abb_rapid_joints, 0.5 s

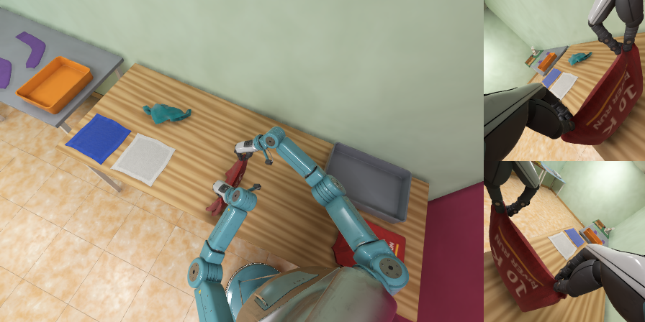R joints 71 15 -46 48 68 -69 -32, 639 -129 323, 0 1 -100, 64 77 1, 0, tips 15 36 126, 22 50 126, 4 51 126. L joints 54 -1 -50 87 4 -109 67, 523 26 321, 0 0 -100, -92 -38 0, 0, tips 15 -36 124, 21 -51 126, 5 -52 126. Torso joints 470. Base. Camera 243 175 1296, 35 -27 -90, -47 -88 8
T_ROB_R: MoveAbsJ [70.8,14.7,-46.3,47.6,67.8,-68.8,-31.6], vmax, fine, tool0;
T_ROB_R: g_MoveTo 0.0;
T_ROB_R: Set_thumb [15.3,36.0,125.6];
T_ROB_R: Set_index [21.7,50.0,125.6];
T_ROB_R: Set_middle [3.6,51.3,125.5];
T_ROB_L: MoveAbsJ [53.9,-1.1,-49.8,87.1,3.8,-109.1,66.9], vmax, fine, tool0;
T_ROB_L: g_MoveTo 0.5;
T_ROB_L: Set_thumb [15.2,-35.9,124.2];
T_ROB_L: Set_index [20.6,-51.1,125.6];
T_ROB_L: Set_middle [5.3,-51.6,125.6];
Set_torso [470.1];
Set_base [0.0,0.0,0.0];

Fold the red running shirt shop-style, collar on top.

T_ROB_R: MoveAbsJ [70.0,18.6,-46.7,59.0,64.8,-72.0,-19.8], vmax, fine, tool0;
T_ROB_R: Set_thumb [18.4,70.2,109.8];
T_ROB_R: Set_index [18.3,28.2,114.6];
T_ROB_R: Set_middle [4.7,41.4,120.0];
T_ROB_L: MoveAbsJ [56.6,1.9,-49.5,91.6,9.1,-110.7,64.0], vmax, fine, tool0;
T_ROB_L: g_MoveTo 0.0;
T_ROB_L: Set_thumb [18.5,-64.4,111.6];
T_ROB_L: Set_index [19.3,-32.1,116.5];
T_ROB_L: Set_middle [4.8,-42.1,120.1];
